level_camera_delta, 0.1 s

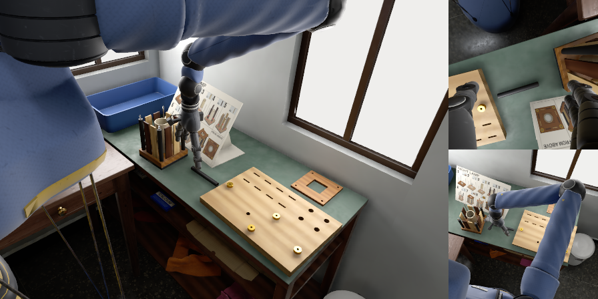R -98 701 1024, -3 100 4, -43 -5 90, 152, tips 0 -92 177, 15 90 178, -15 90 178. Camera 1611, 3 56 83, 100 -5 0

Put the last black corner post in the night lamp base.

R506498500500487500487t500512500i500488500m500488500
